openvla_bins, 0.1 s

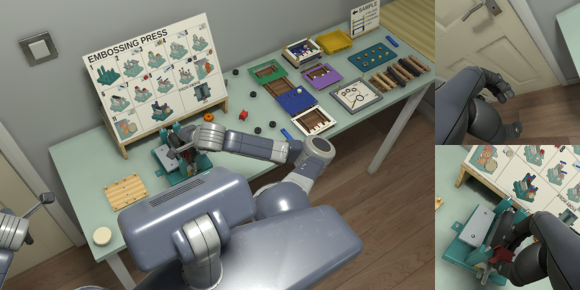R -89 25 1199, -2 58 81, -50 -71 50, 15, tips 15 31 124, 23 61 126, 6 61 125, -10 43 56, -22 42 51. L -495 227 976, 0 59 81, 78 51 -37, 37, tips 15 -20 124, 24 -72 125, 6 -73 125, -10 -40 66, -21 -39 59. Base. Camera 1124, 0 -59 -81

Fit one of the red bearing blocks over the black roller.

128 129 130 128 128 128 1 128 126 130 129 130 128 127 129 129 128 128 128 128 128 128 128 128 128 128 128 128 99 128 128 128 128 128 128 128 128 128 128 128 128 128 128 128 128 128 128
